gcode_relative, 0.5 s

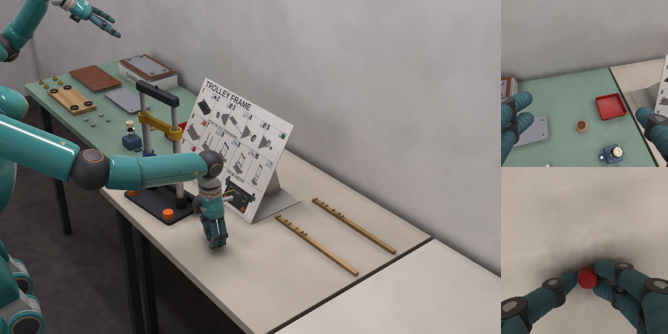R 547 -431 777, 0 0 -100, 3 -100 0, 16, tips 0 -16 145, 12 18 147, -12 16 146. L 539 299 1142, 77 -9 -63, -11 -99 0, 105, tips 0 62 146, 12 -60 146, -12 -60 146. Base. Camera 16 -1684 1823, 39 76 -52, 89 -46 -1

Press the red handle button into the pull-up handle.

T1 G91 G1 X0.0 Y0.0 Z0.0 A0.0 B0.0 C0.0 S0.0
T1 M100 (thumb) 0.0 11.1 -4.2
T1 M100 (index) 0.0 -8.3 -2.9
T1 M100 (middle) 0.0 -8.9 -2.9
T2 G91 G1 X0.0 Y0.0 Z0.0 A0.0 B0.0 C0.0 S104.9
